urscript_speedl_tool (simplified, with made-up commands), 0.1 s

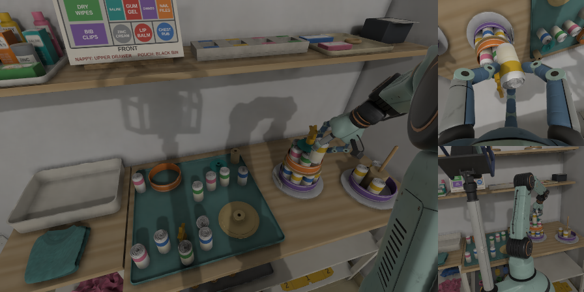R 346 427 539, -23 89 39, -82 -39 41, 41, tips 0 -29 146, 26 14 146, -24 14 146. Base. Camera 729, 0 63 78, 100 0 0

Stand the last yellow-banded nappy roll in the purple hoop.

speedl(in_tool([0.000, 0.000, 0.000, 0.00, 0.00, 0.00]), a=5)
rq_move(207)
set_thumb([0.000, 0.000, 0.000])
set_index([0.000, 0.000, 0.000])
set_middle([0.000, 0.000, 0.000])
set_base([-0.024, -0.173, -0.01])
